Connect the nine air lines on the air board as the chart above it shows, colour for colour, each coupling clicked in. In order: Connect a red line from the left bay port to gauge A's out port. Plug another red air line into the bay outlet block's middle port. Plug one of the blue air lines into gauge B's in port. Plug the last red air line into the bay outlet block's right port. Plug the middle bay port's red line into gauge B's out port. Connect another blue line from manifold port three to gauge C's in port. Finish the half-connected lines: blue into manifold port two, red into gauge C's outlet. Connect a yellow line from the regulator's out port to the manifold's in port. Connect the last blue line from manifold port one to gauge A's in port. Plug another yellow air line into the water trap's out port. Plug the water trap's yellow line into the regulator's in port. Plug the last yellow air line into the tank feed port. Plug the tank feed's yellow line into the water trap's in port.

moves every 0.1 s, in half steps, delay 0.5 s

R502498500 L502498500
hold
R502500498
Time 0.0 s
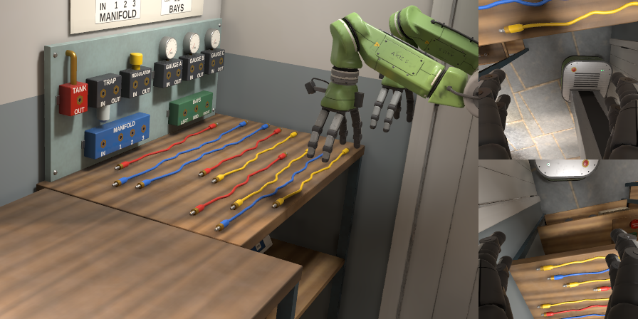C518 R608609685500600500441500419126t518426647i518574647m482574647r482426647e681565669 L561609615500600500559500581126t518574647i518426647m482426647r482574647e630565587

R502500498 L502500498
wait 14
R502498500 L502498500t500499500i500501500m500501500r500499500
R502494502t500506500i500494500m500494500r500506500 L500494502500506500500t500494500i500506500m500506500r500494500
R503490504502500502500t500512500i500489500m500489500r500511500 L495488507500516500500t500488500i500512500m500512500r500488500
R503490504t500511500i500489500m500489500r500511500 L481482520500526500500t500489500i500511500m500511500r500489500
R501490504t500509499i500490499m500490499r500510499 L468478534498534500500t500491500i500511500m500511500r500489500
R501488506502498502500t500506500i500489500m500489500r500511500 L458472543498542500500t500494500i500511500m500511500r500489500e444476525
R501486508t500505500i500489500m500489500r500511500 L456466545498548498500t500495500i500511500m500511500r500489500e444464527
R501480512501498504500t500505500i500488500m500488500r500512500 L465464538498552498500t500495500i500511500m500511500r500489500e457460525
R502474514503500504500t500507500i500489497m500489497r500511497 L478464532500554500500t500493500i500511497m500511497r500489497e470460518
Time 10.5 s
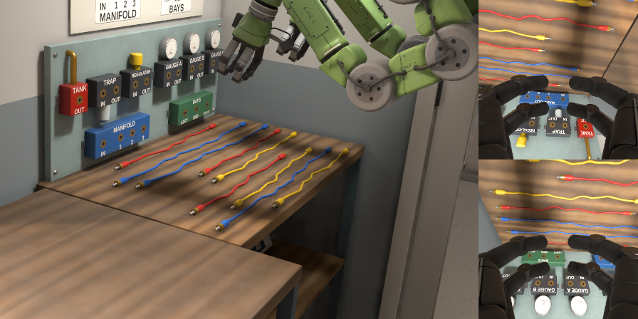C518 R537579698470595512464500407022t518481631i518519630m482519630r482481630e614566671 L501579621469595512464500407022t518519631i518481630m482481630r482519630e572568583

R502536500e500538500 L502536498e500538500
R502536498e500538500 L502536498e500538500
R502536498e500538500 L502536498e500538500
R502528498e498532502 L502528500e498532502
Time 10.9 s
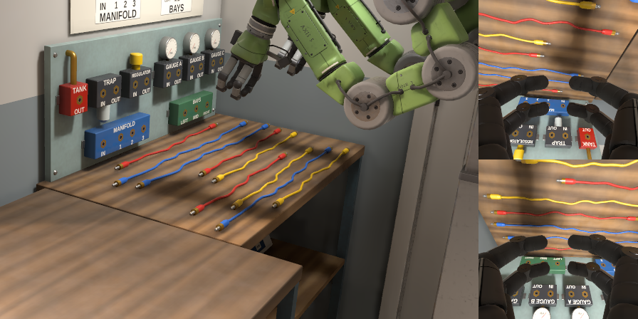C518 R537587698470595512464500407022t518481631i518519630m482519630r482481630e614573671 L501587621470595512464500407022t518519631i518481630m482481630r482519630e572575583

R502514500e496518501 L502514500e498518502
hold
hold
hold
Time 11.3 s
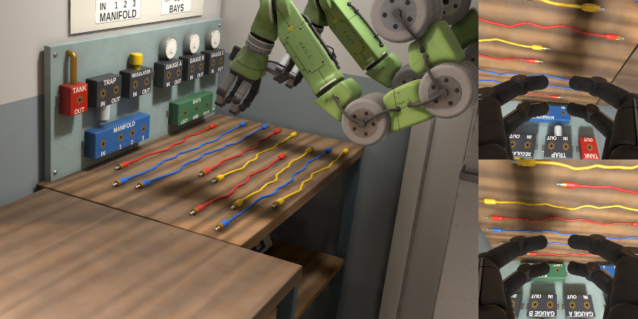C518 R537595698470595512464500407022t518481631i518519630m482519630r482481630e614581671 L501595621470595512464500407022t518519631i518481630m482481630r482519630e572583583

L502500498
hold
R498502502 L498502502
R493504507 L489504505
R479514522498502498500 L472514511498502498500
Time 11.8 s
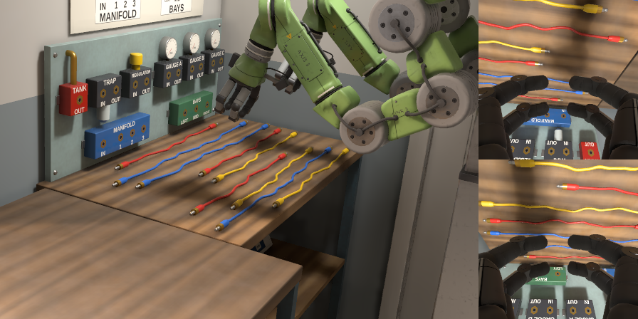C518 R537598698470595512464500407022t518481631i518519630m482519630r482481630e613586671 L501598621470595512464500407022t518519631i518481630m482481630r482519630e572587584

R463526538499502494500 L451524520499502494500e459496519
R445536556497502492500 L430536530497504492500e446488526
R431544568497504492500e431498538 L411544537497504494500e432488532
R424548575497504494500 L402548542497504494500
R422550577497504494500 L400548542497506494500
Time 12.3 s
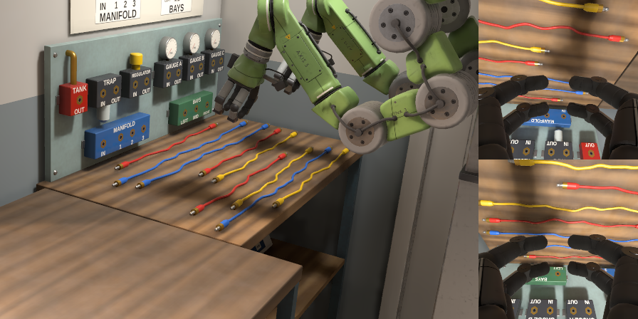C518 R536599699470595512464500407022t518481631i518519630m482519630r482481630e612586671 L500599622470595512464500407022t518519631i518481630m482481630r482519630e571588584

R424548579497504494500 L400548542497506494500
R424548577499504494500 L400548542499504494500
R424548577499504494500 L400548542499504494500
R424548577499504494500 L400548540497506496500
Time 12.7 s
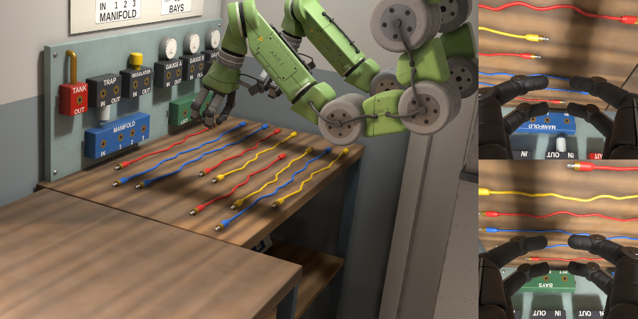C518 R523608712477597510461500408022t518481631i518519630m482519630r482481630e596585680 L483608629477597509462500408022t518519631i518481630m482481630r482519630e554585593

R431544570499502494500 L411542537499506496500
R446538558499502496500 L428536529498504498500
R462526544500502498500 L447526522498502500500
R472514529502502500500 L464514516500502500500
